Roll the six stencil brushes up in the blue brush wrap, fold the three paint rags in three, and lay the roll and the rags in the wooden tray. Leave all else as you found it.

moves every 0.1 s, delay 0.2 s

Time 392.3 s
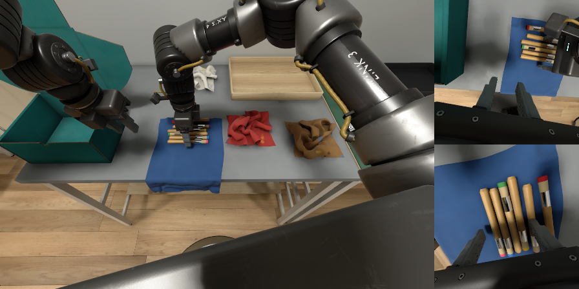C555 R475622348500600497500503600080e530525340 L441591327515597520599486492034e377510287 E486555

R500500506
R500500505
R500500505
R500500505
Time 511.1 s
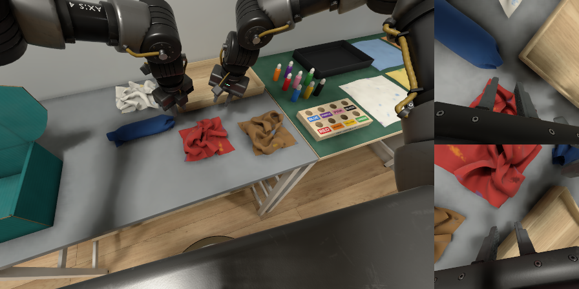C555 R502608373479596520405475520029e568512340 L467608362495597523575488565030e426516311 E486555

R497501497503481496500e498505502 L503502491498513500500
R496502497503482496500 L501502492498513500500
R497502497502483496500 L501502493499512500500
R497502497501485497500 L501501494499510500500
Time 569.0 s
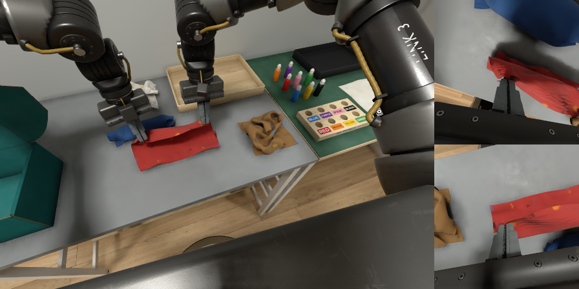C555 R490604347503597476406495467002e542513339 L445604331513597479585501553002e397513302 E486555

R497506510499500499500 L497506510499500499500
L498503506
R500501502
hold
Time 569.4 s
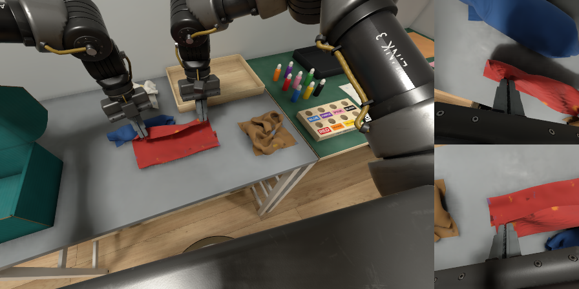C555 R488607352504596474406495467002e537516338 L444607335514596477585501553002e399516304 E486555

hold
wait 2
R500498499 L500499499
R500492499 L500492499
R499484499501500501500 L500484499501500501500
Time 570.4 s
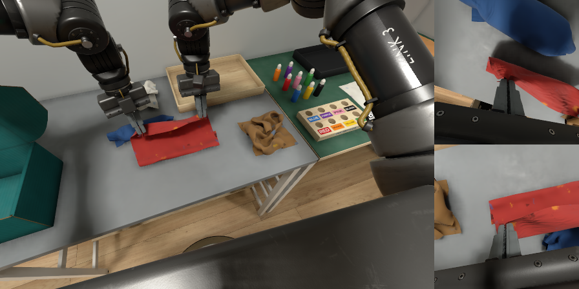C555 R488600351503597476406495467002e538510336 L444600335513597479585500553002e399509301 E486555

R498467501502500500500 L499467502502501500500
R498466503502500500500 L498467503503501501500
R498466504503500501500 L498466505503501501500
R497467506503500501500 L498467506503500501500
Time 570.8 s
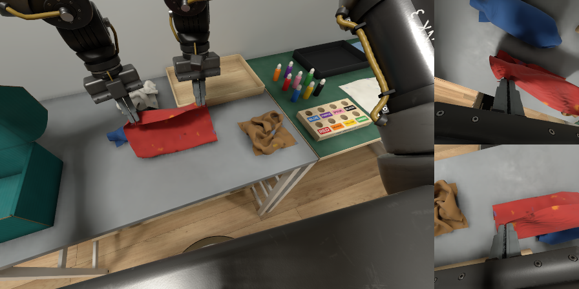C555 R487587352502598479406495467002e539501332 L443586335512598482586499551002e399501297 E486555

R497470507503500501500e494480485 L498469507502500501500
R497473507 L497473507502500501500
R498476507502500501500 L497477507502500501500
R498480506502500501500 L498480506502500501500
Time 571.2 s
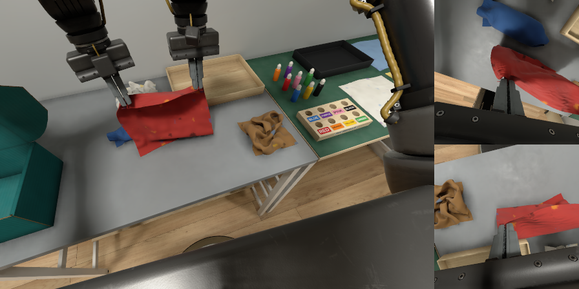C555 R486574354501598483406495467002e537494327 L442574338511598486586498551002e403493293 E486555

R499484504 L499484504
R499488503501500500500 L499488503501500501500
R499493502 L499494502
hold
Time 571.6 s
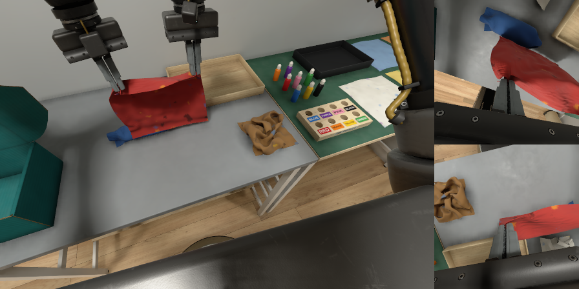C555 R485566356500599485406495467002e535490323 L442566340510599488586498551002e406489291 E486555

hold
hold
hold
hold
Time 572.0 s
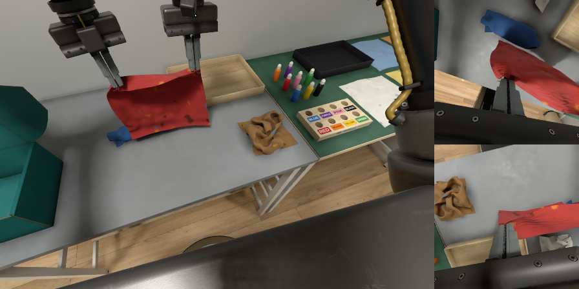C555 R485565357500599485406495467002e534490323 L441565341509599488586498551002e406489291 E486555

hold
hold
hold
hold
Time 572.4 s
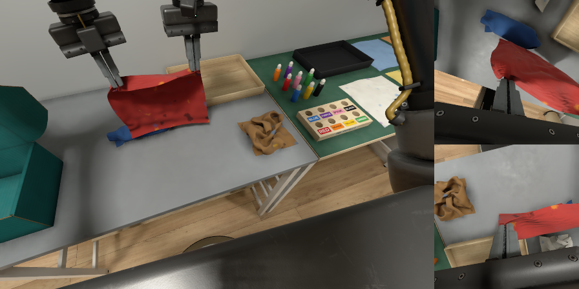C555 R485565357500599485406495467002e534490323 L441565340509599488586498551002e406489291 E486555

hold
hold
hold
hold
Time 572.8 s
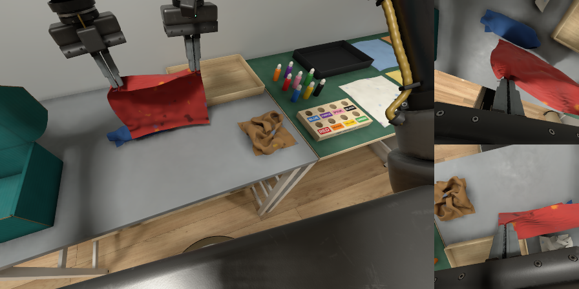C555 R485565357500599485406495467002e534490323 L441565340509599488586498551002e406489291 E486555

R502504496 L502505495
R503509491 L504512490
R505512486 L506517485501500500500e484506497
R506512483501500501500 L507518481
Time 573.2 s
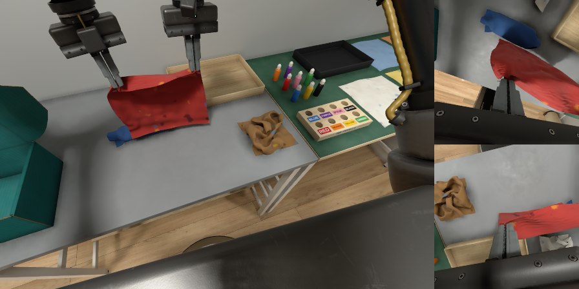C555 R486566356500599485406495467002e536490324 L442567339509599488586498551002e404490291 E486555

R508511479502500501500 L508514476501500500500
R509509476502500501500 L509511474502500500500
R510508475502500501500 L510508473503500500500
R509508474502500501500 L510508473502500501500
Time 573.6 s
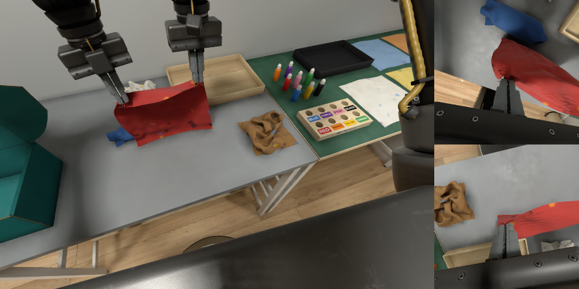C555 R488571348499599487406495466002e546491327 L445573331509599490586498551002e397492289 E486555

R509509474502500501500 L510509474502500501500
R509511475502500501500 L510510475502500501500
R510513475502500501500 L509512475502500501500
R509515476502500501500 L508513476502500501500
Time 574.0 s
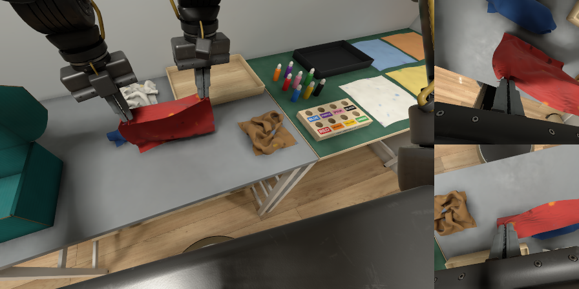C555 R492574338498600491406495466002e554492329 L449577321507600494586497550002e393493288 E486555

R508516477502500501500 L508515478502500500500e499502501
R508518478502500501500 L508516479502500500500
R508519479e504505504 L508518480
R508520479501500500500 L508519480501500501500
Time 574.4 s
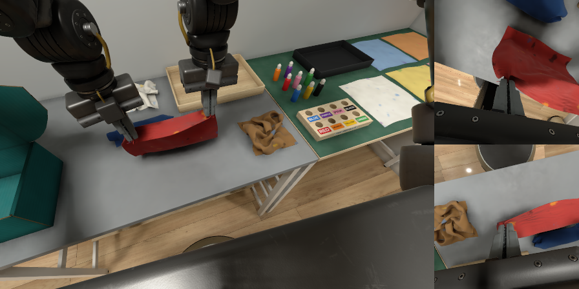C555 R495581329497600494406495466002e559495331 L452582312507600497586496550002e393494289 E486555

R507520480501500500500 L507519480501500501500
R507521481502500501500 L507519481502500500500
R507521481 L507520482502500500500
R507520482 L506520483
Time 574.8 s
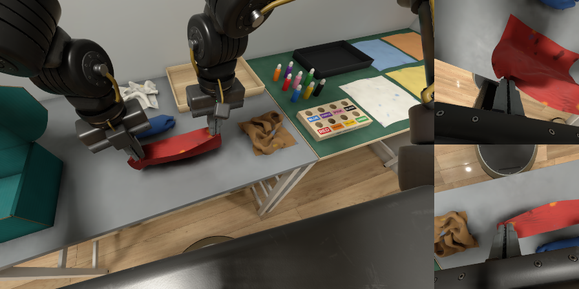C555 R498589320496600496406495466002e558498333 L455590304505600499586496550002e394498292 E486555

R506519484501500500500 L506518485501500501500
R505516487 L505515487
R504513489 L504511489
R503509493 L502509493
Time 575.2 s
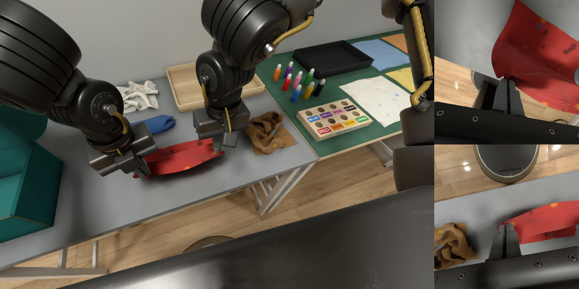C555 R501597314496600498406495466002e556502336 L457598297505600501586495550002e399501297 E486555

R499504501499500500500 L499505502499500499500
R496501511498500499500 L495501511498500499500
R493499518497500499500 L493499518497500499500
R492498521496500499500 L492499520496500499500
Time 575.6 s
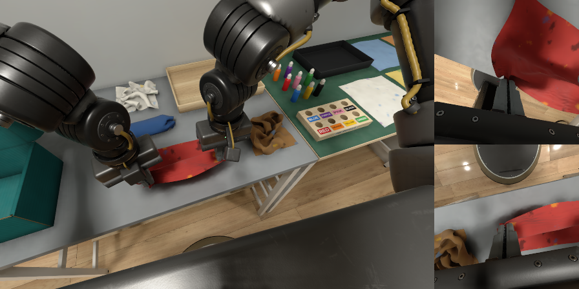C555 R501600312496600497406495466002e555504337 L457601296505600500586495550002e398504298 E486555

R493498522496500499500 L492499521496500498500e488505496
R493499522496500498500 L492499521496500498500
R492500521496500498500e495501500 L492499522497500498500
R491500521496500498500 L492500522497500499500
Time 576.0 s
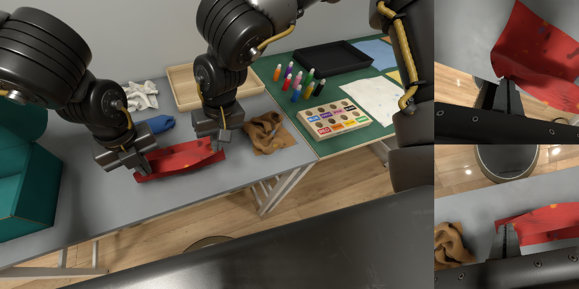C555 R498600321497600492406495466002e556506338 L454600304507600495586496550002e393506297 E486555

R492501522497500499500 L492502521497500499500
R493503522497500499500 L493503521496500499500
R493504521497500499500 L492504521496500499500
R492505521497500499500 L492505521497500499500
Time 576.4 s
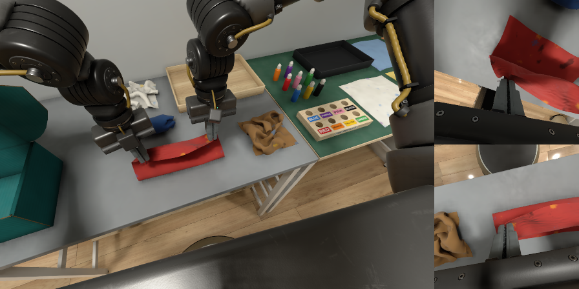C555 R495600329500599486406495466002e553508338 L452600312509599490586497550002e392508297 E486555

R492507520497501499500 L492507520498500499500
R492509520498500499500 L493509519498500499500
R493510519498500499500 L493510518498500499500
R493510518 L494510517498499499500
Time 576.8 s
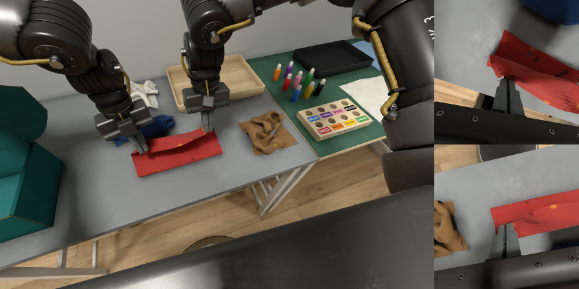C555 R492602338501598481406495467002e548511339 L448603321511598485586498550002e392512299 E486555

R495509514499500499500 L495509514
R496507510 L496507510499500500500
R498504505 L498504506
L499501502
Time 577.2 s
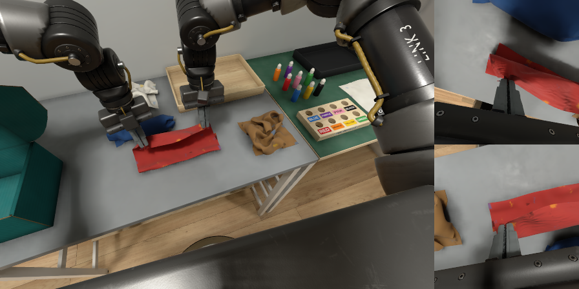C555 R490606344502598479406495467002e543514339 L446607327512598482586499551002e394515301 E486555

hold
hold
R500499500
hold
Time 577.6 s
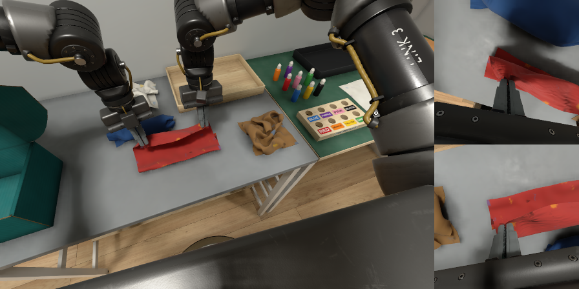C555 R489607345502598479406495467002e543515340 L446607328512598482586499551002e394515302 E486555

hold
L501499499
R500499500
hold
L500500500
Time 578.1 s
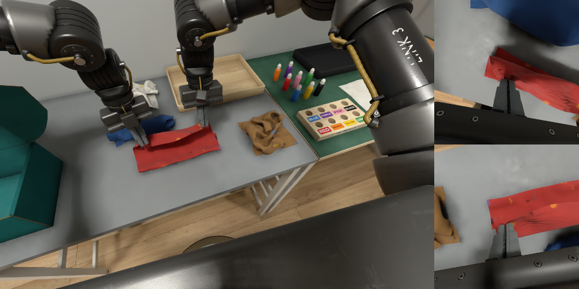C555 R489606345502598479406495467002e543514340 L446607328512598482586499551002e394515302 E486555

R500500500499500500500
R501503498500500500500 L500503499501500500500
R502509496503500501500 L501509497503500501500e499501500
R502514493505500502500 L502513494504500502500
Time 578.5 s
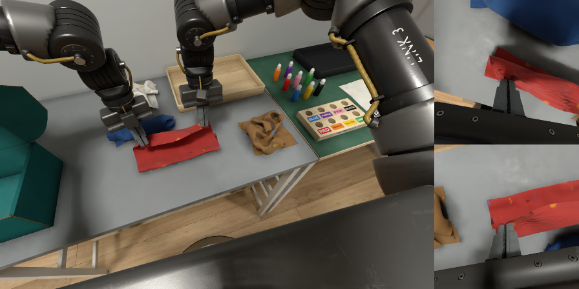C555 R489607345502598479406495467002e543515340 L446607328512598482586499551002e394516302 E486555

R502515492505500502500 L503514493505500502500
R503515491505500501500 L503514492505500503500
R503515490505500501500 L502514492505500503500
R504514489506500500500 L503513491504500503500
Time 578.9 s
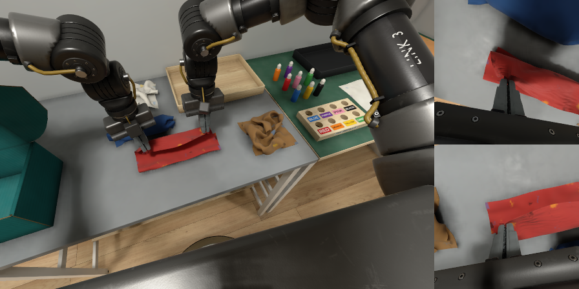C555 R490613342500599486406496467002e546517341 L447613325509599489586498550002e393517302 E486555

R504513489506500500500 L504511490504500503500
R504511489505500500500 L504510490504500503500
R504509489505500500500e499500500 L503509491504500503500
R504508489504500500500e497499499 L503508492503500503500
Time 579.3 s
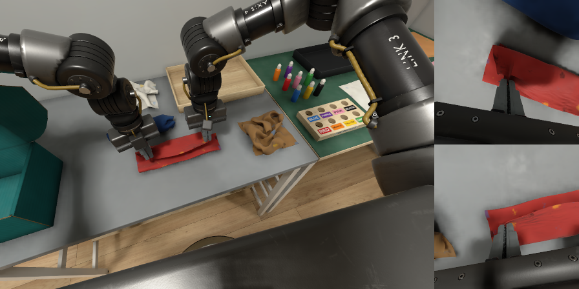C555 R492618338500600494406498466002e546520342 L448618322504600495586499550002e395519304 E486555

R503507491504500500500 L503506492503500503500
R503505493503500500500 L502505493
R503504494 L502504495502500502500
R502503496501500500500 L501503497
